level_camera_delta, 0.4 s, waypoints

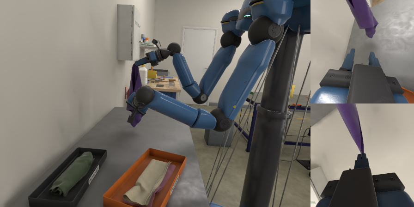R -99 59 1157, -90 40 20, -28 -17 -94, 2. L -89 263 922, -26 47 84, 82 57 -7, 45. Base. Camera 469, 1 24 97, 100 -5 0

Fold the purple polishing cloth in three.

R504501500479478505499 L500500500 B500500500
